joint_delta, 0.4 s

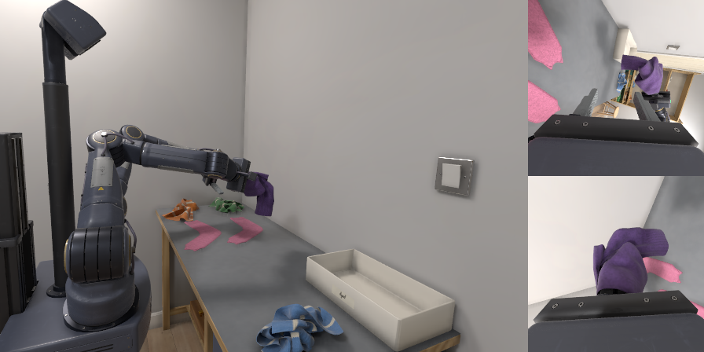R joints -87 73 -94 105 -57 -51 -173, 547 94 1050, 78 52 -35, -28 -20 -94, 4. L joints 58 31 44 78 26 79 -12, 502 300 1005, 24 -88 -42, 11 -40 91, 66. Torso joints 410. Base. Camera 94 -906 1231, 44 89 -14, 90 -44 4

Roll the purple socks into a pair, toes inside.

R499472522499491525712496 L500499500500500500500500
